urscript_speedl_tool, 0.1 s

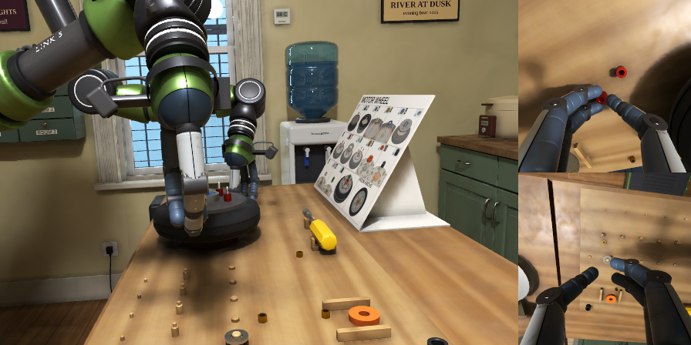R -73 116 415, 0 100 0, -28 0 96, 16, tips 0 -17 146, 12 16 147, -12 16 146. L -45 242 952, 2 100 5, -40 5 -92, 3, tips 0 10 145, 12 -12 147, -12 -7 146. Base. Camera 284, -1 18 98, 100 4 0

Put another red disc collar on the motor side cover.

speedl(in_tool([0.000, 0.000, 0.000, 0.00, 0.00, 0.00]), a=5) # right
rq_move(223) # right
set_thumb([0.000, 0.000, 0.000]) # right
set_index([0.000, 0.000, 0.000]) # right
set_middle([0.000, 0.000, 0.000]) # right
speedl(in_tool([-0.022, 0.162, -0.151, 0.00, 0.00, 0.00]), a=5) # left
rq_move(255) # left
set_thumb([0.000, 0.000, 0.000]) # left
set_index([0.000, 0.000, 0.000]) # left
set_middle([0.000, 0.000, 0.000]) # left
set_base([0.000, 0.000, 0.00])
